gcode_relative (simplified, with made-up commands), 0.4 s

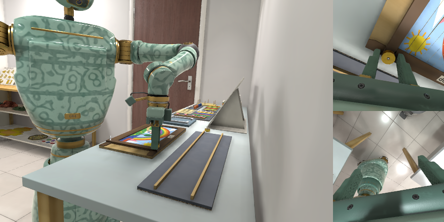R 529 -355 324, 0 0 -100, 0 -100 0, 110. L 498 215 35, 0 -1 -100, -83 56 0, 33. Base. Camera 1039 -57 240, -86 48 -16, 48 87 5

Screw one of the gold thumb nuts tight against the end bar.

T2 G91 G1 X-0.1 Y0.1 Z0.3 A0.3 B0.1 C0.7 S16.2
